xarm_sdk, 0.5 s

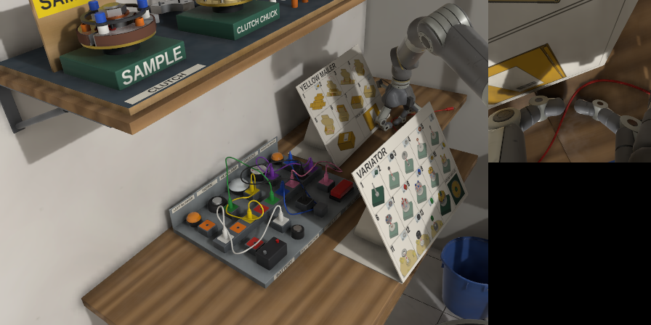R 468 -552 863, 7 -10 -99, -61 -79 4, 13, tips 0 -19 157, 30 125 157, 0 17 159, -30 124 157. Base. Camera 293 1013 1739, 38 -74 -55, -91 -41 -8
arm.set_servo_cartesian([467.9, -552.0, 862.9, 177.9, -6.4, -37.5])
arm.set_gripper_position(73)
arm.move_thumb(0.0, -19.3, 156.6)
arm.move_index(30.3, 124.6, 157.0)
arm.move_middle(0.0, 17.1, 159.5)
arm.move_ring(-30.3, 124.5, 157.2)
base.move(0.0, 0.0, 0.0)

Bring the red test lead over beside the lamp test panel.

arm.set_servo_cartesian([466.9, -552.3, 859.3, 177.7, -6.2, -37.4])
arm.set_gripper_position(12)
arm.move_thumb(0.0, -14.8, 157.7)
arm.move_index(30.3, 124.7, 157.5)
arm.move_middle(0.0, 9.5, 160.4)
arm.move_ring(-30.3, 124.6, 157.5)
